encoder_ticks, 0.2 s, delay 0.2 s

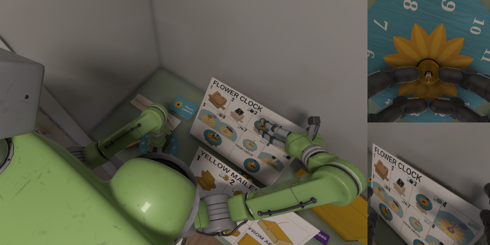R joints 58 -9 60 86 117 -144 101, 460 -418 360, 74 35 -57, 43 -90 0, 126, tips 18 -74 147, 18 74 147, -18 74 147, -18 -74 147. L joints -37 -25 53 78 50 -135 -94, 354 -14 63, 0 0 -100, 100 -3 0, 18, tips 18 17 131, 18 -18 131, -18 -8 127, -18 9 127. Torso joints 762. Base. Camera 39 -274 991, 43 21 -88, 40 -92 -2
2708,1951,2732,3022,3385,413,3193,126,18,-74,147,18,74,147,-18,74,147,-18,-74,147,1622,1767,2652,2931,2621,516,974,18,18,17,131,18,-18,131,-18,-8,127,-18,9,127,762,0,0,2048

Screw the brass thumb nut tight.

2708,1951,2732,3022,3384,413,3193,126,18,-74,147,18,74,147,-18,74,147,-18,-74,147,1617,1775,2577,3021,2656,471,425,4,18,11,128,18,-8,127,-18,-8,127,-18,9,127,762,0,0,2048
